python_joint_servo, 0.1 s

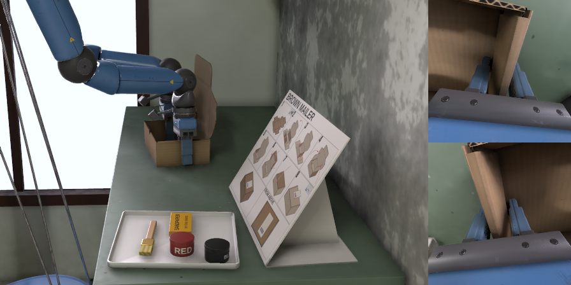R joints -19 15 68 -7 -85 20, 497 -97 22, 1 -13 -99, -1 99 -13, 34. L joints -14 11 73 -7 -85 14, 490 142 21, 1 12 -99, 0 99 12, 34. Torso joints 777. Base. Camera 159 -1714 593, 24 92 -30, 97 -25 2
right.servo_j([-0.340, 0.259, 1.188, -0.121, -1.481, 0.344])
right.gripper.move(0.034)
left.servo_j([-0.244, 0.199, 1.267, -0.122, -1.488, 0.252])
left.gripper.move(0.034)
torso.move(0.777)
base.move(0.000, 0.000, 0.000)

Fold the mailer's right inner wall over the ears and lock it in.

right.servo_j([-0.305, 0.220, 1.364, -0.040, -1.595, 0.291])
left.servo_j([-0.209, 0.173, 1.412, -0.043, -1.590, 0.215])
